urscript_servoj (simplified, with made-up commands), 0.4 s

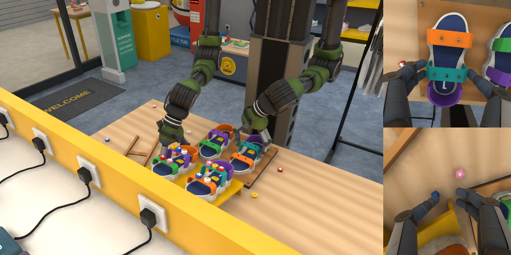R joints -20 9 88 -19 -67 -145, 541 -81 28, -9 2 -100, -97 21 10, 31, tips 0 -24 145, 12 24 147, -12 24 147. L joints -6 -18 118 39 -89 97, 373 124 58, 12 0 -99, 0 -100 0, 75, tips 0 45 143, 12 -46 146, -12 -47 146. Torso joints 730. Base. Camera 1102 438 691, -64 -51 -57, -60 80 -3
right: servoj([-0.3498, 0.1503, 1.5319, -0.3331, -1.1748, -2.5297])
right: rq_move(193)
right: set_thumb([0.000, -0.024, 0.145])
right: set_index([0.012, 0.024, 0.147])
right: set_middle([-0.012, 0.024, 0.147])
left: servoj([-0.1015, -0.3075, 2.0674, 0.6771, -1.5563, 1.6926])
left: rq_move(104)
left: set_thumb([0.000, 0.045, 0.143])
left: set_index([0.012, -0.046, 0.146])
left: set_middle([-0.012, -0.047, 0.146])
set_torso([0.730])
set_base([0.000, 0.000, 0.0000])

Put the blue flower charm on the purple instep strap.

right: servoj([-0.3386, 0.1441, 1.5223, -0.3272, -1.1606, -2.5357])
right: rq_move(190)
right: set_thumb([0.000, -0.026, 0.146])
right: set_middle([-0.012, 0.023, 0.146])
left: servoj([-0.0888, -0.2993, 2.1162, 0.6783, -1.5995, 1.7341])
left: rq_move(69)
left: set_thumb([0.000, 0.056, 0.144])
left: set_index([0.012, -0.053, 0.146])
left: set_middle([-0.012, -0.053, 0.146])
set_base([0.000, 0.000, -0.0001])
